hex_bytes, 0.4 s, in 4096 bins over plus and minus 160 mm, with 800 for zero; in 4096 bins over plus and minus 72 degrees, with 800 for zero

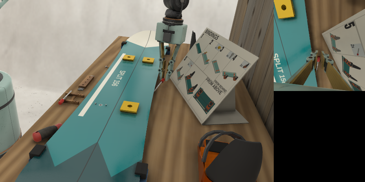R 165 465 1091, -3 100 -6, 91 0 -42, 12. Base. Camera 483, 3 46 89, 100 -7 0

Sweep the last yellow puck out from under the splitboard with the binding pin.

7ED8016CE800800800FFC8007FC800
